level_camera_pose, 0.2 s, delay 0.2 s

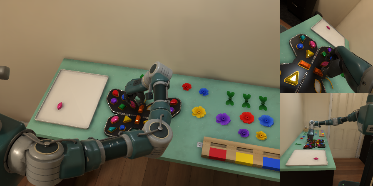R -69 1139 923, -3 100 0, -97 -3 26, 17, tips 14 24 124, 15 68 126, 6 44 74, -10 40 66, -21 39 59. Base. Camera 1967, -3 76 65, 100 4 0
R483785481497600500403497526017t500500500i500500500m500500500r500500500l500500500 B500500500

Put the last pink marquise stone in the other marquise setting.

R463783482497600501404497527016t501501500
